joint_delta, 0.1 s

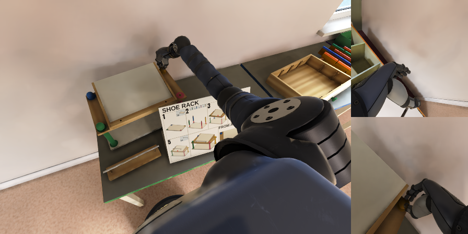R joints 35 35 -10 67 40 -55 -7, 676 -434 221, 16 0 -99, 99 1 16, 8, tips 15 35 123, 23 57 124, 6 60 123, -10 40 63, -22 39 57. L joints 61 107 -106 122 -51 -43 139, 417 522 308, 62 16 -76, -74 -20 -65, 78, tips 15 -1 124, 21 -93 126, 4 -93 125, -12 -94 122, -28 -95 107. Torso joints 827. Base. Head -40 56. Camera 98 -42 766, 43 -36 -83, -64 -77 0

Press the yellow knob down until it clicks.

R502491493470501509489492t500504499i500499500m500497500r500500501l500500500 L500496506502514501486499t500500500i500500500m500501500r500500500l500500501 T499
